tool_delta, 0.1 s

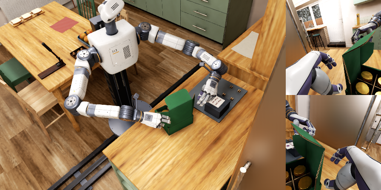R -17 1093 776, 47 83 30, 84 -32 -43, 50, tips 15 14 124, 23 79 125, 6 80 125, -10 40 66, -21 39 59. L 198 1086 891, -53 81 -23, 12 34 93, 50, tips 15 -14 125, 24 -79 125, 6 -79 125, -10 -40 66, -21 -39 59. Base. Camera 1288, -9 74 66, 99 12 0

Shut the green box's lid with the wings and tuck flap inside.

R512495506500500500499t500501500i500500500m500501500r500500500l500500500 L513505506500500500501t500500500i500500500m500500500r500500500l501500499
